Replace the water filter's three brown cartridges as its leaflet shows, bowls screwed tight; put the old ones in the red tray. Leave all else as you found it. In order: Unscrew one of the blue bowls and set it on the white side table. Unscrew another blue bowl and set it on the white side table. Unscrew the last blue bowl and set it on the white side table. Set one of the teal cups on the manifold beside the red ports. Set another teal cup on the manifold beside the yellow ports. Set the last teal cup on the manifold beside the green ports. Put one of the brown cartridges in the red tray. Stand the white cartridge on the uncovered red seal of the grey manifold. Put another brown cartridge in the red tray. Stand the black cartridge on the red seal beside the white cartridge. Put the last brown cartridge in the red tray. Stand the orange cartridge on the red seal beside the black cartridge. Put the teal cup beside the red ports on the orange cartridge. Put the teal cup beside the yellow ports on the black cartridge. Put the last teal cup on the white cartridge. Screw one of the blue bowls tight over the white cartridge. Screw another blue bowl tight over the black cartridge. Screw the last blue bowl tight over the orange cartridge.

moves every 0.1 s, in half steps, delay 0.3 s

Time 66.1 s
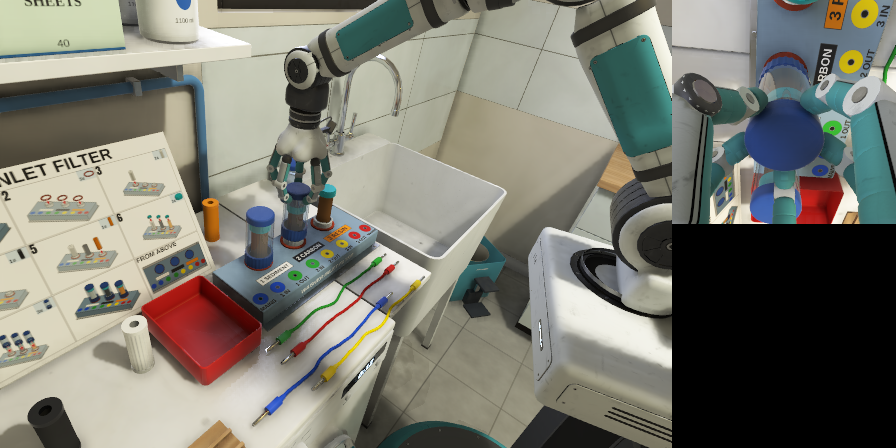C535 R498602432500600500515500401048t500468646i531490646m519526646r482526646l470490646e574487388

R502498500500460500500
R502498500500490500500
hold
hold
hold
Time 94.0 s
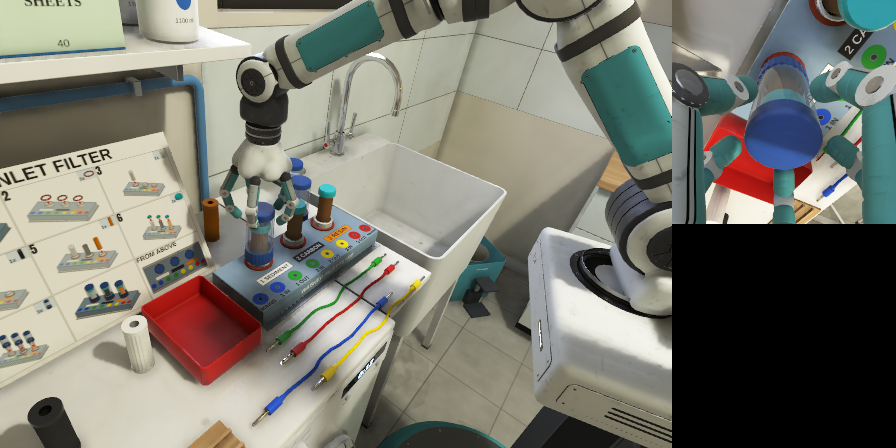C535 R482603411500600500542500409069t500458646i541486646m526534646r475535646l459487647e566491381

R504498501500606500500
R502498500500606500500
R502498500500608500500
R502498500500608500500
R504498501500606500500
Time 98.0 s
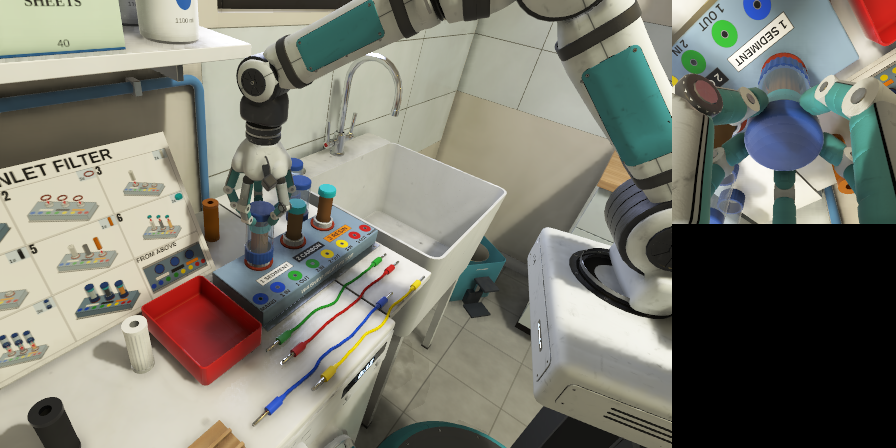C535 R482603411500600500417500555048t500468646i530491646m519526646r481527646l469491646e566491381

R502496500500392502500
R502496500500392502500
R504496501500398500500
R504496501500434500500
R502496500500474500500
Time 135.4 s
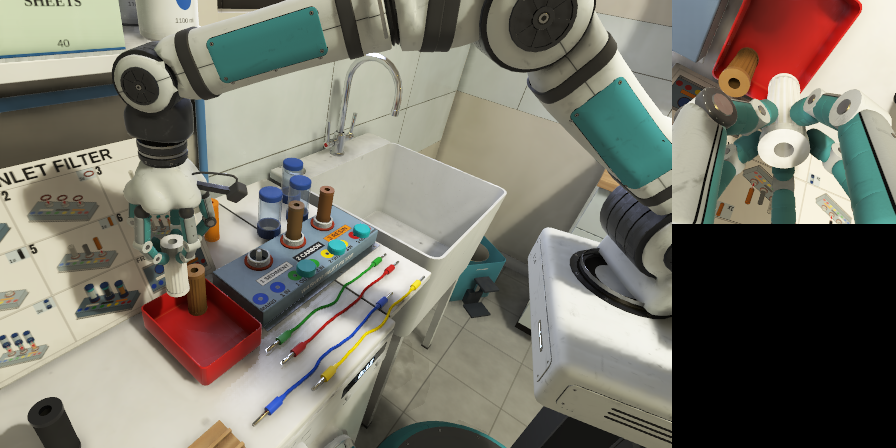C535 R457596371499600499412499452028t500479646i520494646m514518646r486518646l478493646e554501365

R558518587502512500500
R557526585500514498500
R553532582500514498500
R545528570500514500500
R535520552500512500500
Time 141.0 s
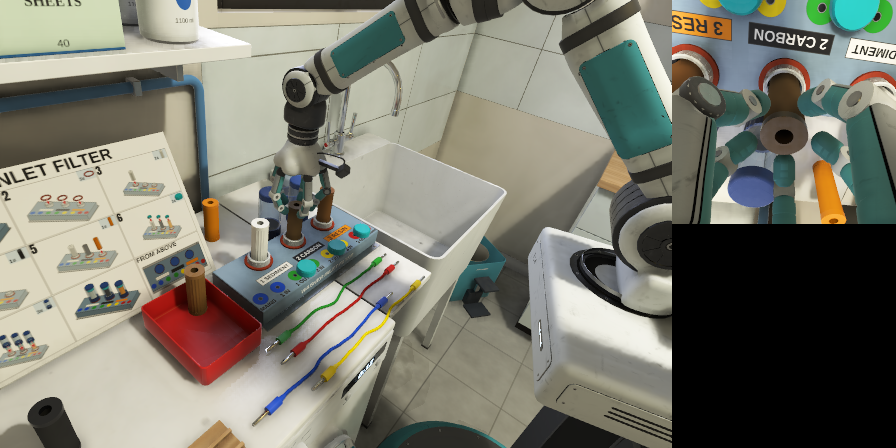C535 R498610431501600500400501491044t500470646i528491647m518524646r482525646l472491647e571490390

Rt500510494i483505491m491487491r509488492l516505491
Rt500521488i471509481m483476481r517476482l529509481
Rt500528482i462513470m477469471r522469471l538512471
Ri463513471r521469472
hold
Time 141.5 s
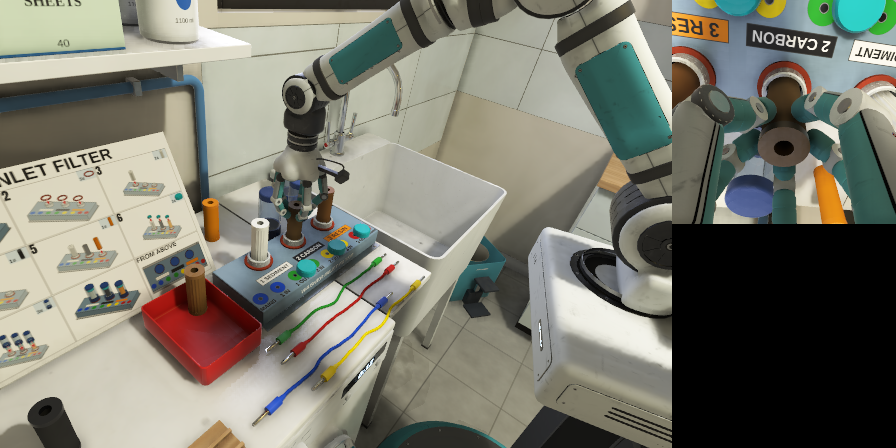C535 R498613431500600500400500491030t500477646i522493647m514519647r487519647l478493647e570491390

Rl536513472
R500496498
hold
hold
hold
R502478500
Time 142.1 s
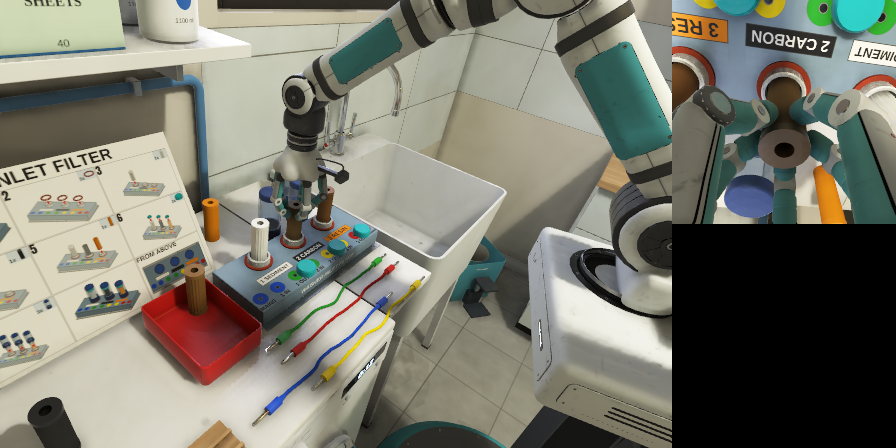C535 R498613431500600500400501491027t500479645i520493646m512518646r488518646l479493646e570491390

R502456500
R499426494500494502500m479469472l535513472
R495408485500488502500
R482406466500484500500
R470418445500484500500
R459438427500484500500
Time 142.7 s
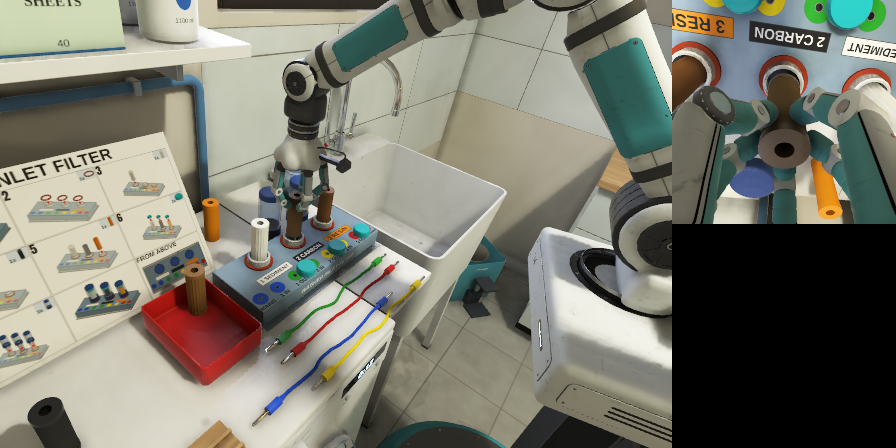C535 R497605431500600500401500489027t500479645i520493646m512518646r488518646l479493646e573488388

R454458415498484500500i464514471r520468472
R451478409498486500500
R449492408500486500500
R449504408500486500500
R451514409500484500500
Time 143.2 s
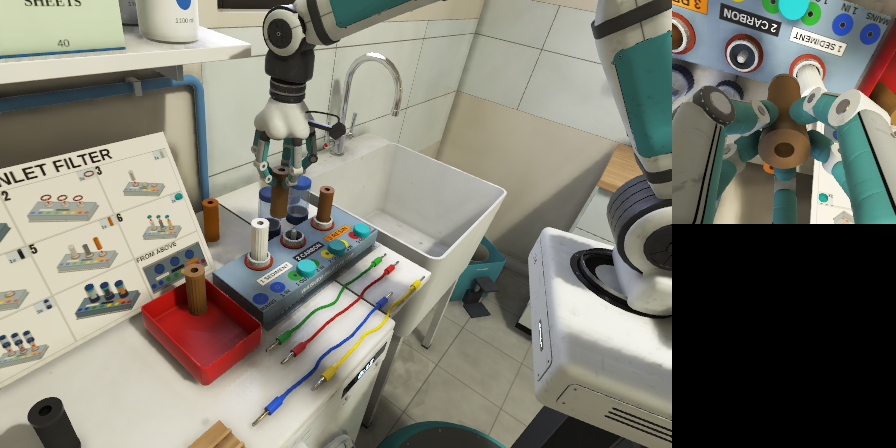C535 R488586415500600500403500475027t500479645i520493646m513518646r488518646l479493646e576483379

R451522409498484500500
R452528411498484502500
R452532413500486502500
R454538415500486502500
R459552420500486500500t500525484m480468473l535514473
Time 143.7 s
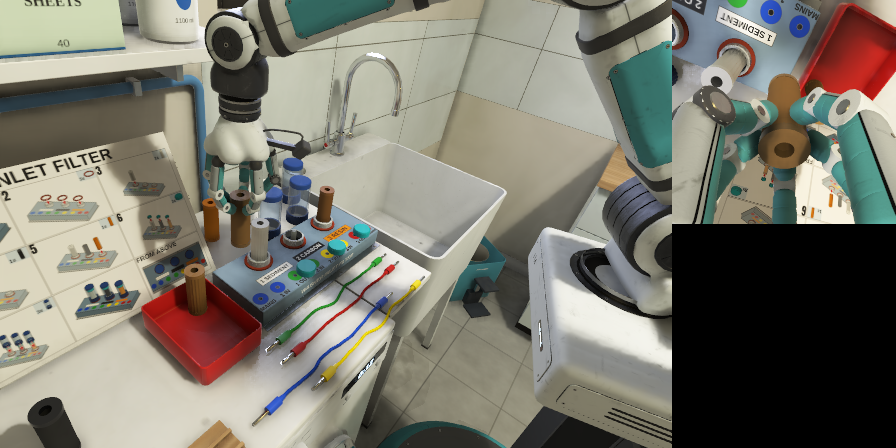C535 R474588390501600501408501461027t500479645i520493646m512518646r488518646l479493646e567488371

R463562431500484500500
R472560448498484502500
R481548464498486502500
R491526482500492502500
R499506494
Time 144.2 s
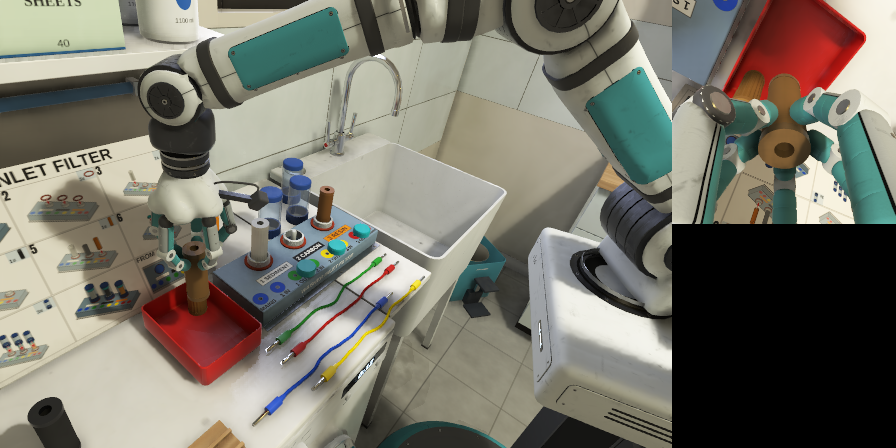C535 R462601368501600501414501449027t500479645i520493646m513518646r488518646l479493646e555498363

hold
hold
Ri465515472
hold
R504498503
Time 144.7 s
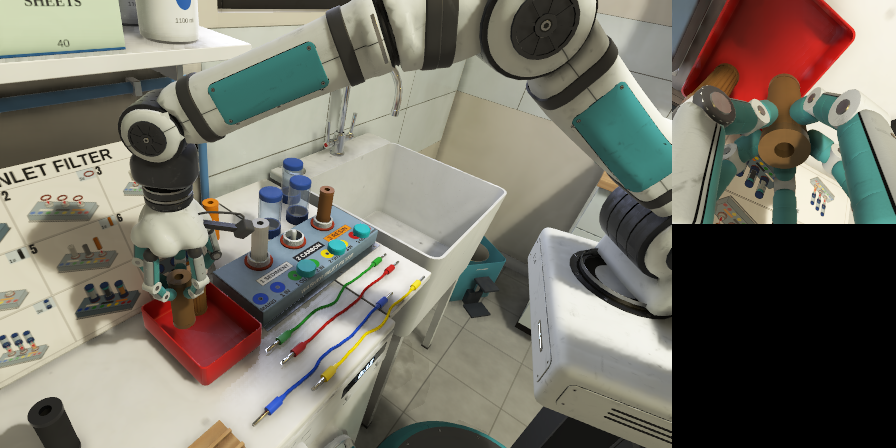C535 R459608362500600501418501443027t500479645i520493646m513518646r488518646l479493646e552503361

hold
R504498503
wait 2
R504516503
R504538503
R504556503i465515471m480468472r519467471
R504558501
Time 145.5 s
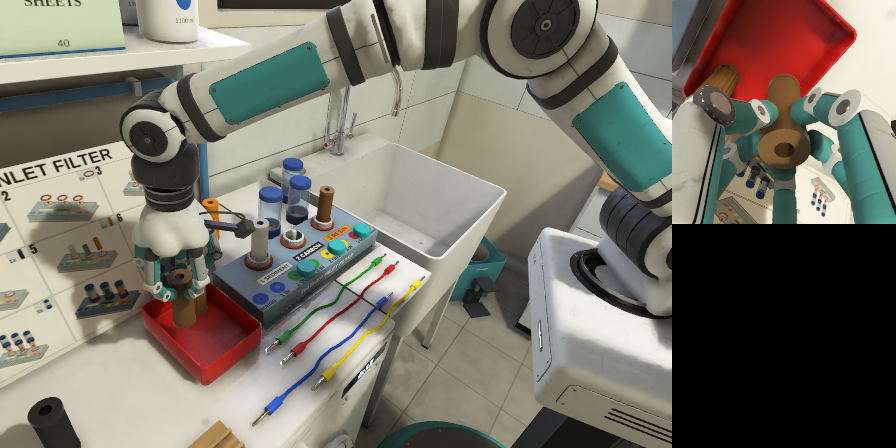C535 R459608363500600500417500444027t500479645i520493646m513518646r488518646l479493646e552503361

R504548501
R502530500t500520489i472512480m484474481r516474480l528511481
R502512500t500507497i489505495m494490495r506490495l510504495
Rt500499500i500500501m500500501r500500501l500500501
R504500501i501500500m500501500r500501500l499500500
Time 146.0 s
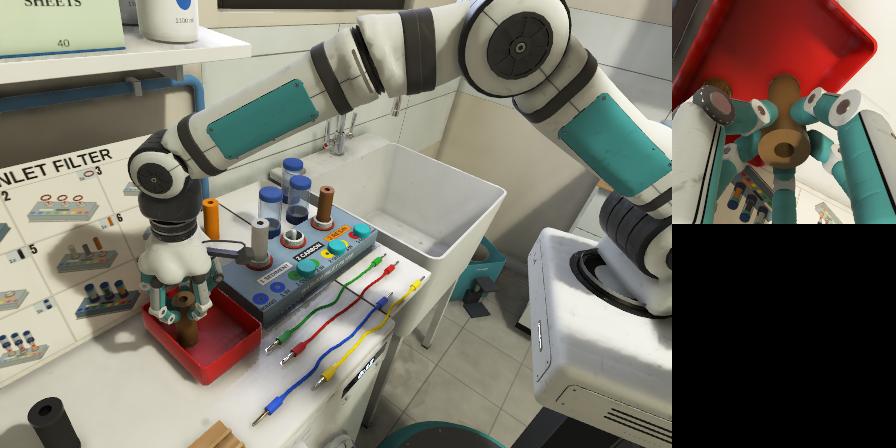C535 R459621363500600500417501444027t500479645i520493646m513518646r487518646l479493646e548509361

Rt500500499m500500499r500500499
Rt500500499i500500499m500500499r500500499l500500499
Rt500498499i502500499m502502499r499502499l498500499
Rt500494501i507498500m504504500r496504500l494499500
Rt500492501i508498500m505505500r495505500l493498500
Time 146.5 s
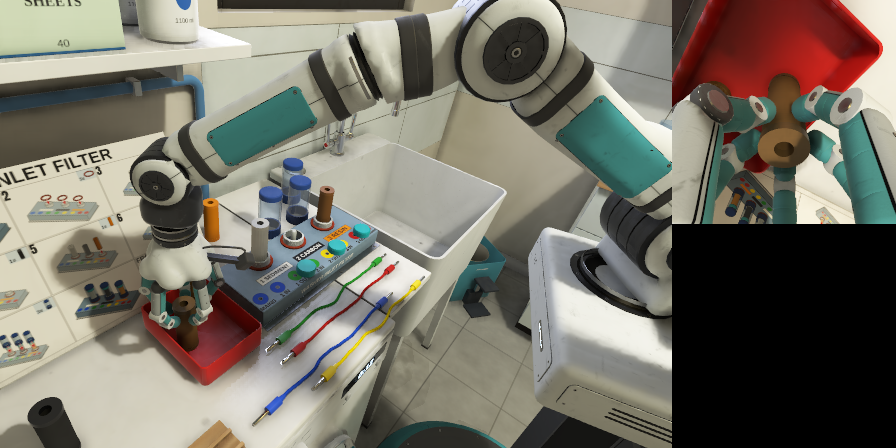C535 R459623363500600500417500444032t500477646i522492647m514520646r486520646l477492647e548509361

Rt500495501i505498500m503503501r497503501l495499501
Rl498499500
hold
hold
R502476502t500497500i503499500m502503500r498503500l497499500
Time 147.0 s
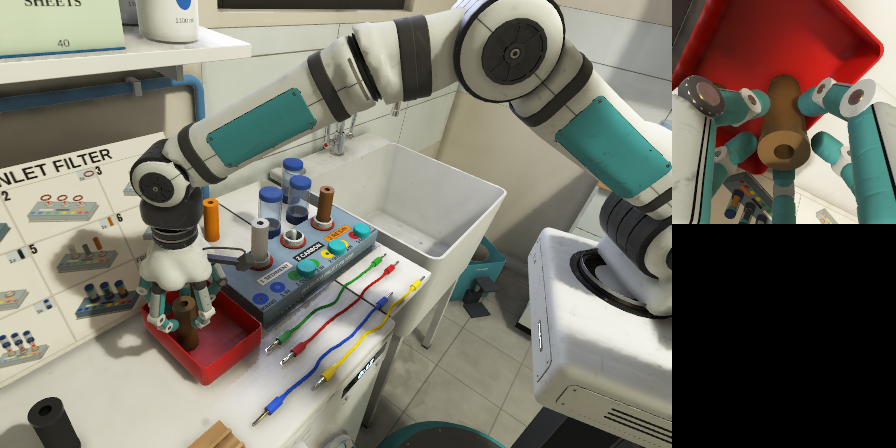C535 R459623363500600500417500444044t500469646i529490646m518524646r482524646l471491646e548509361

R502452500
R498432491500494502500
R492430478500490502500
R475448452499490504500
R463478428499490504500
R456498414499488506500
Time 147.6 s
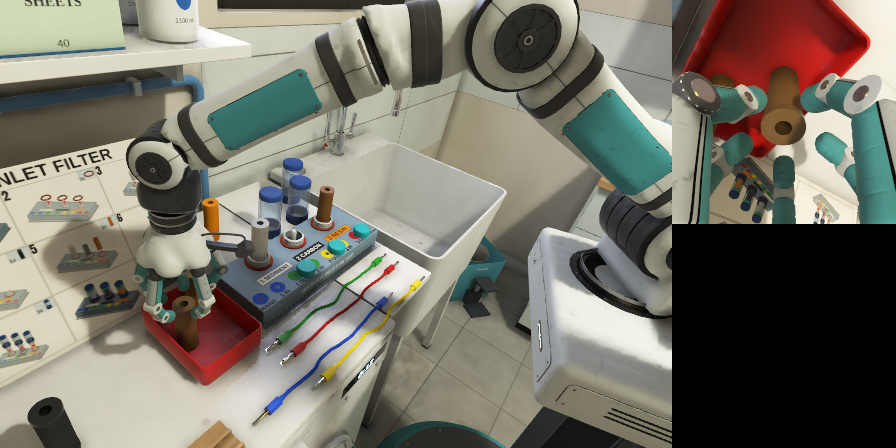C535 R459615362500600500418500442051t500467646i532489646m520527647r480527647l468490646e550506361

R454506411499488506500
R456508412499490506500
R456510412500490508500
R456510412500490508500
R456508414498490508500
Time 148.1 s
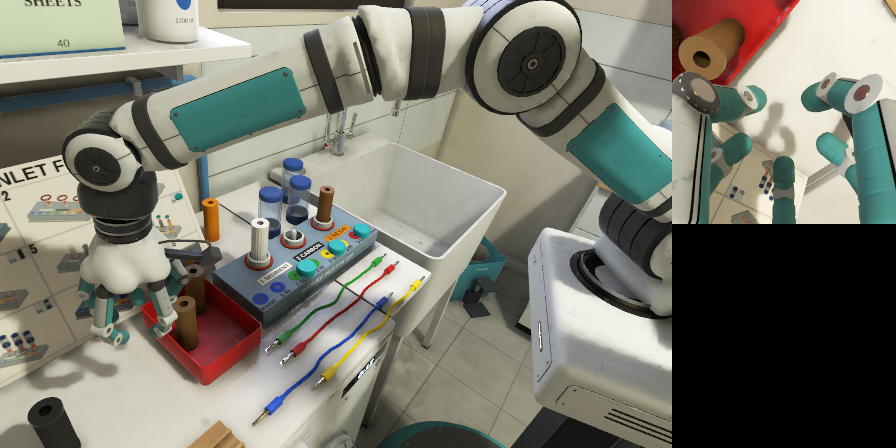C535 R448609344496600500425497434052t500466646i532489646m520527647r480528647l468490646e547511353

R463506429499488506500
R474504448501488504500
R487502473499494504500
hold
hold
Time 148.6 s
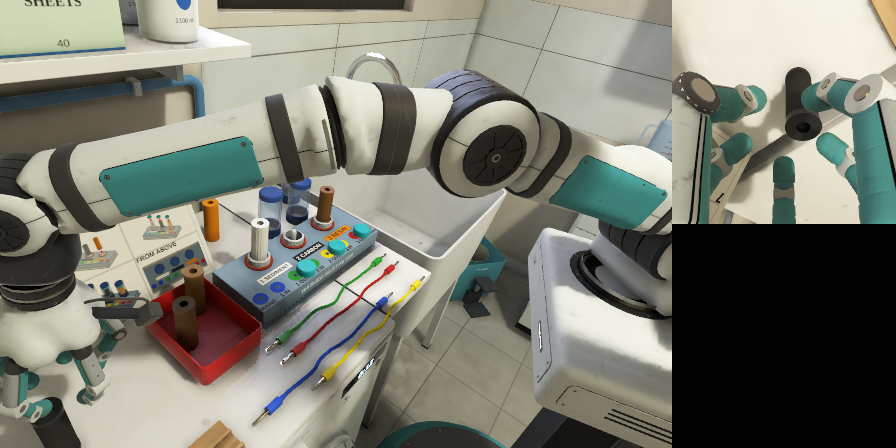C535 R436612321490600499432493427052t500466646i532489646m520527647r480528647l468490646e540530342

hold
R500522500t500501500i499501500m499499500r501498500l501500500
R498544500t500504500i496502500m497496500r503496500l504501500
R496552501t500508500i493503500m495493500r505493500l508502500
R496542501t500510500i490503500m494491500r506491500l510503500
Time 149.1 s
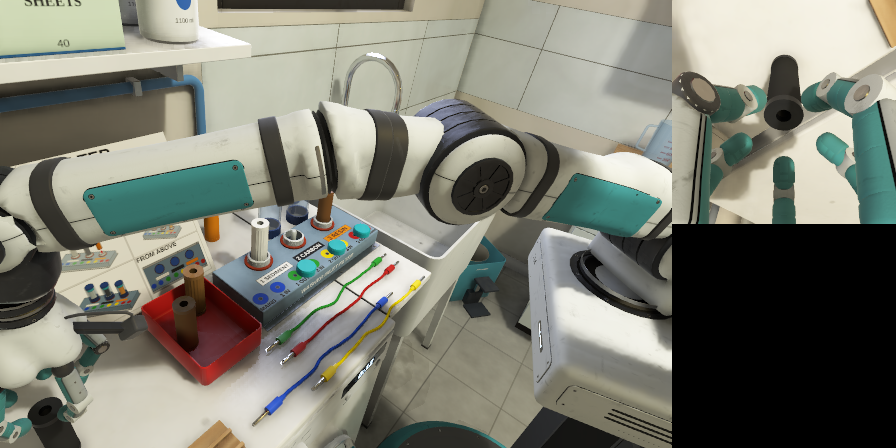C535 R434613317489599499434492425052t500466646i532489646m520527647r480528647l468490646e539534341

R502524502t500511500i489503500m493491500r506491500l511504500
R504506501t500506497i491503496m494492495r506491495l509503496
Rt500515491i479507487m486481486r514481486l521507487
Rt500524484i468510476m479471474r521471474l532511475
Rt500526483i467511475m478471474r522471473l534512474
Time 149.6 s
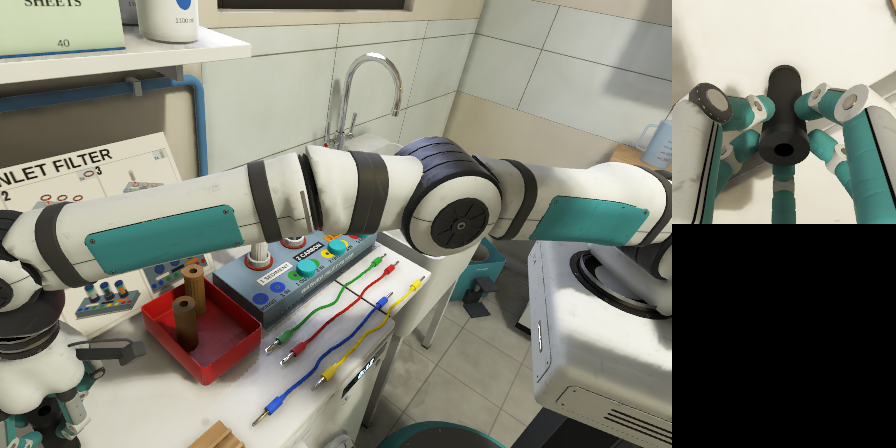C535 R432624317489599499434492425032t500476647i523493647m515520647r486519647l477492647e538544340

Rl533511475
hold
Rl534510475
R505496503
hold
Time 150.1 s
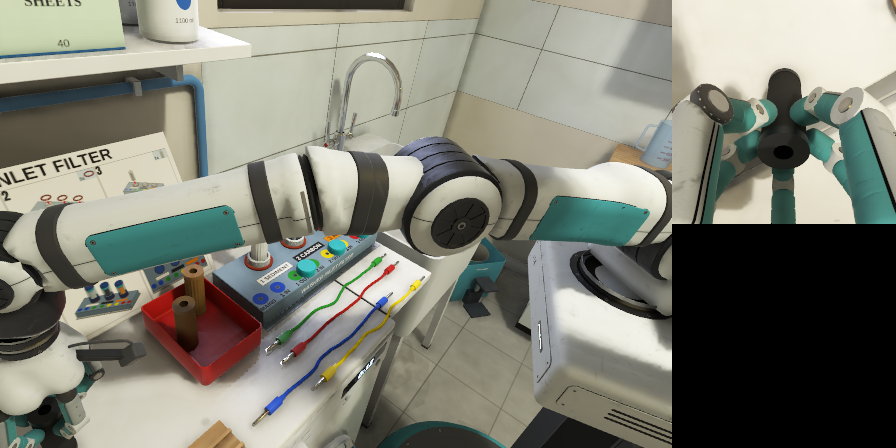C535 R432624317489599499434492425027t500478645i520493645m514517645r487517645l479494645e538544340

R506494501
hold
R506496501
hold
R507486505m477473475l534509475
R510470512
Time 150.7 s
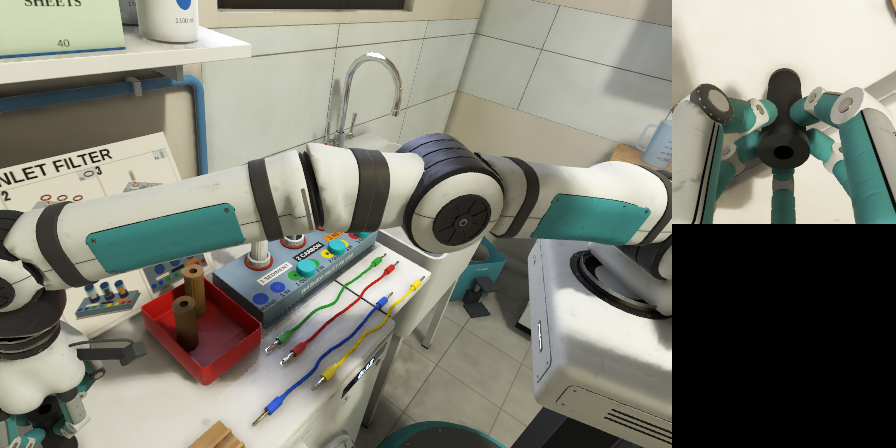C535 R432623317489599499434492425027t500478645i520493645m514517645r487517645l479493645e538543340

R519452528500502500500
R531442549500504500500
R542434565500506500500
R546434576500508498500
R548436579500508498500
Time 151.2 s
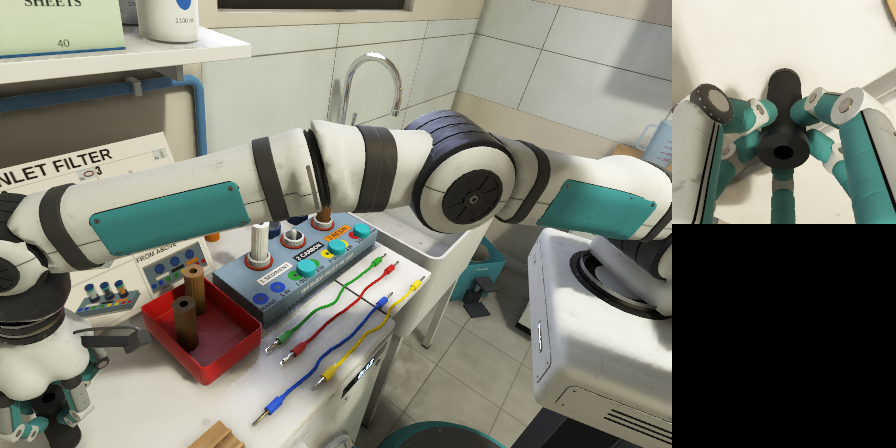C535 R433620318489599499434492425027t500478645i520493645m513517645r486517645l479493645e539535342

R547438581500508498500
R549438581500508498500
R551444583500508498500
R552452586500510498500
R554462588500510498500r523472474
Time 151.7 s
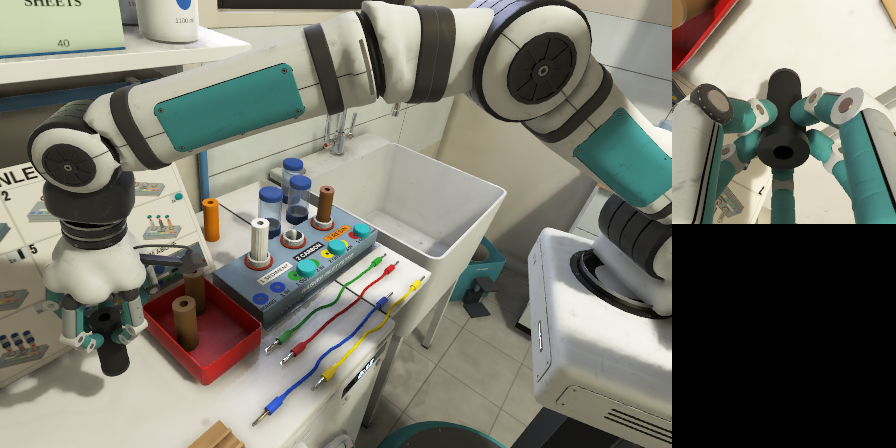C535 R445602339489599499429492430027t500478645i520493645m513517645r486517645l479493645e549508351

R555470590500508498500
R557476593500508498500
R557478595500508500500
R557478595500508500500
R555478594500508498500
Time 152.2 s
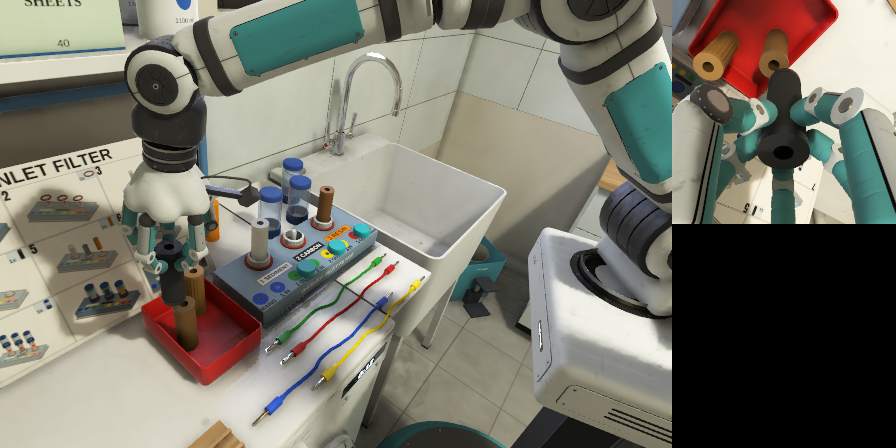C535 R459591362490600500423493436027t500478645i520493645m513517645r487517645l479493645e561493361

R555478594502508498500
R555480594502508498500
R557484595500508498500
R557490595500508498500
R557496595500508498500i468510476m476473475l534508474
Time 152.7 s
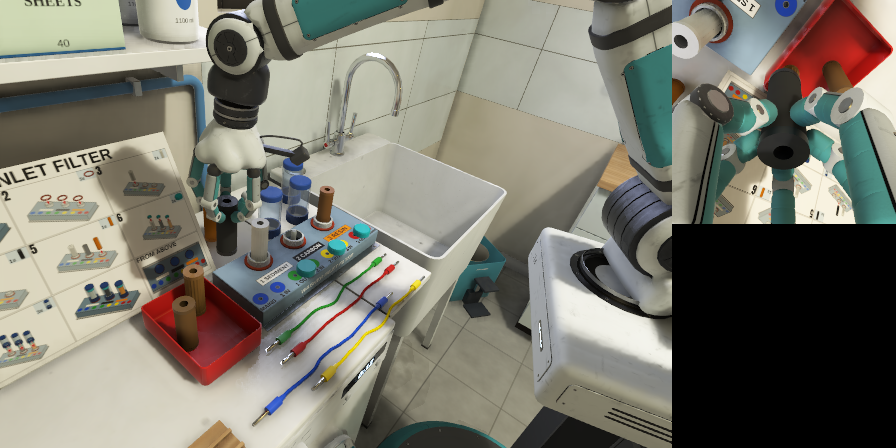C535 R473586387491600501419493442027t500478645i520493645m513517645r487517645l479493645e572484370

R557504593500508500500
R555520590502508500500
R551540581502510498500
R541566569500510498500
R532576553500508500500
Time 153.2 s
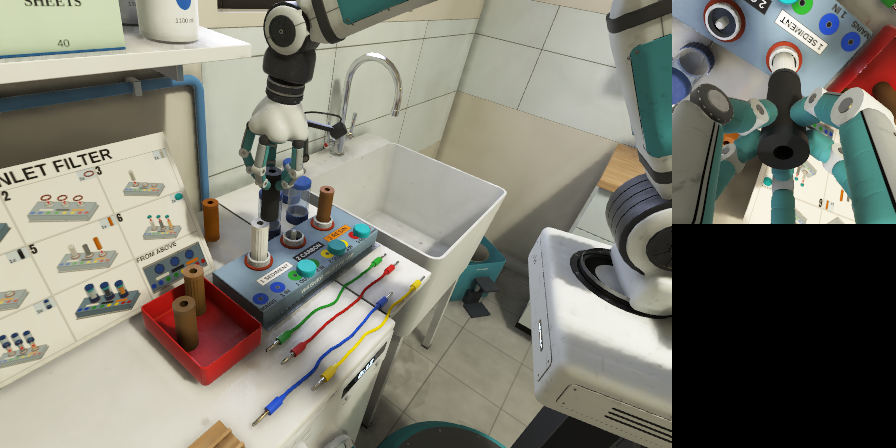C535 R488584413491600501415493448027t500478645i520493645m513517645r486517645l479493645e580480377

R525568540500508500500
R517544526500506500500
R510520510r524473474l534509474
R504502503
R502498498502500500500
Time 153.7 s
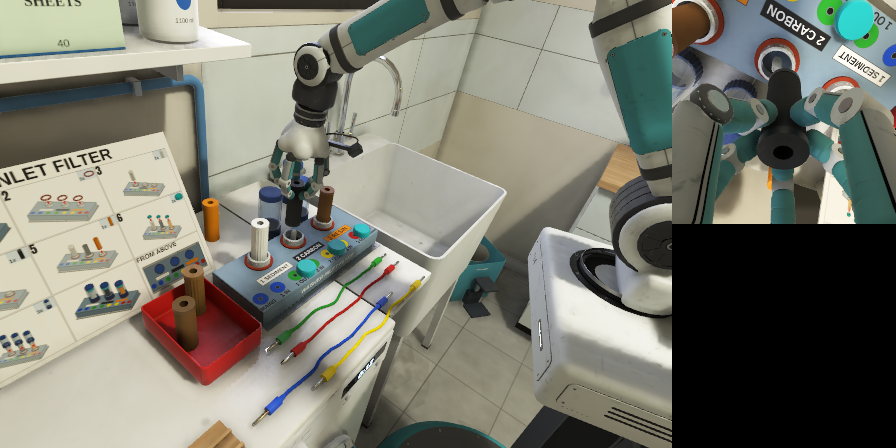C535 R497601430492600502411494455027t500478645i520493645m513517645r486517645l479493645e578484386

hold
hold
hold
hold
R500498500
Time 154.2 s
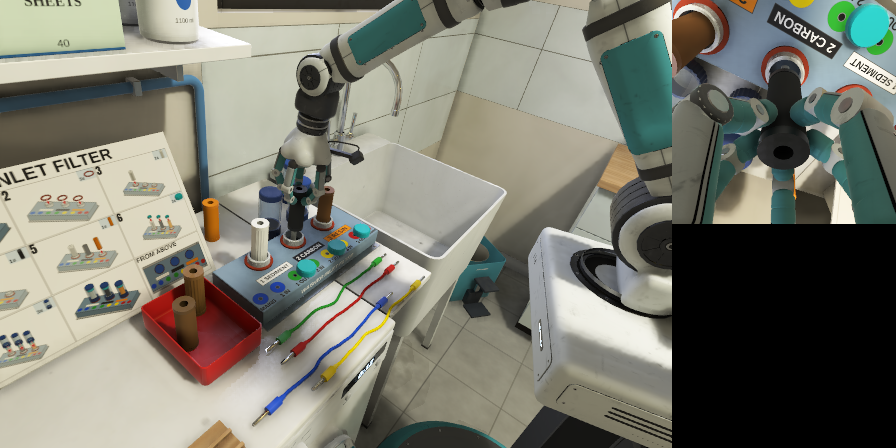C535 R498604431492600503410494456027t500478645i520493645m513517645r487517645l479493645e577485387

hold
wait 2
R506510499
R509524498
R506534499
R504536501
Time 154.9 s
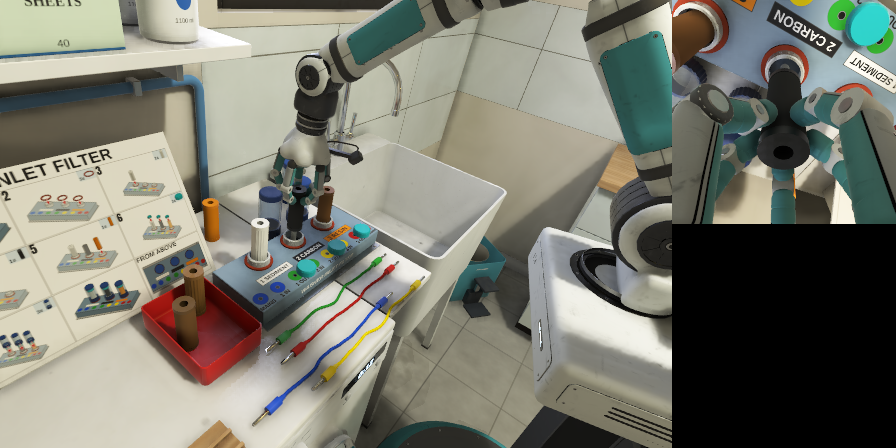C535 R498604431492600503410494456027t500478645i520493645m513517645r487517645l479493645e577485387

R504532499
R504524499
R504512499
hold
hold
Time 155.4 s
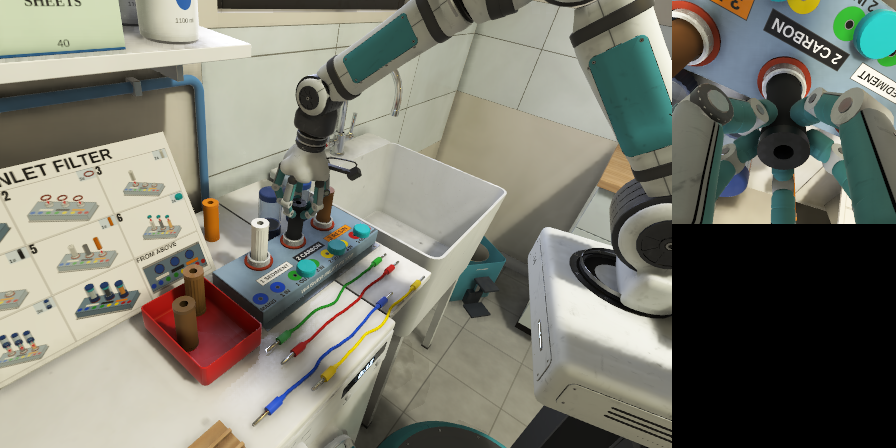C535 R499613431492600503410494456027t500478645i520493645m513517645r487517645l479493645e574487389

hold
Rt500513493i482505490m487485489r514485489l519505489
Rt500499500i499500500m500499500r500499500l501500500
Ri501500500m500501500r500501500l499500500
hold
Rt500500499i500500499m500500499r500500499
Rt500499500i500500499l500499500
Rt500495500i505498500m503503500r498503500l496498500
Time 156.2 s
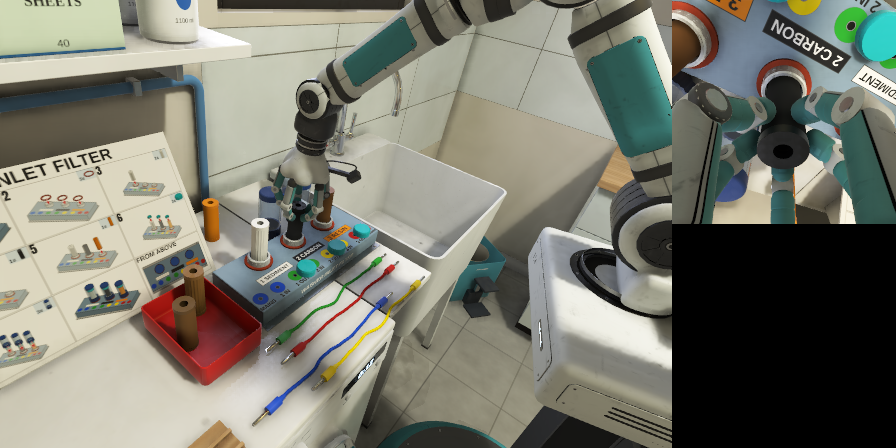C535 R499614431492600503410494456030t500476645i521493646m514518646r485518646l478492646e573488389

Rt500493501i508497501m505507501r496507501l493497501
Rm505507501r496508501l492497500
Rt500496501m503504501r497505501l495499501
Ri502499501r499502501
hold
Rr501500500
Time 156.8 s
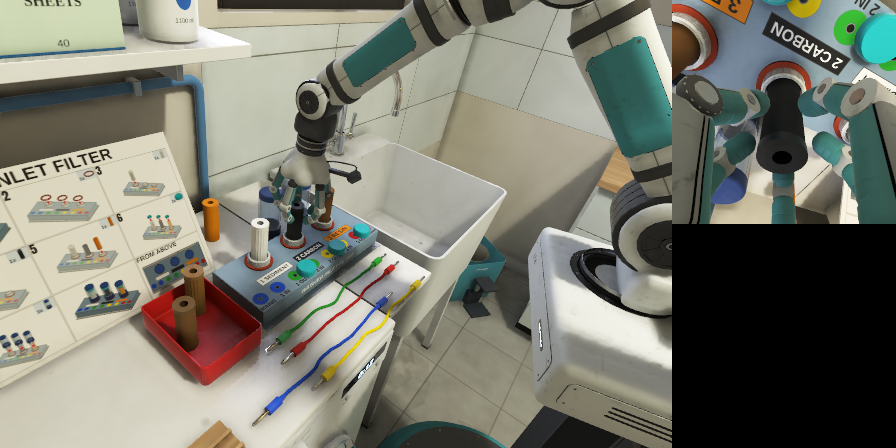C535 R499614431492600503410494456047t500469646i529490646m519525646r481526646l470490646e573488389

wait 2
R502478500t500498500i502500500m501501500r499501500l499500500
R504458503500504500500
R507438507498516500500
R513434515496528499500m500501500
R526450536496534497500
R542476555495536495500
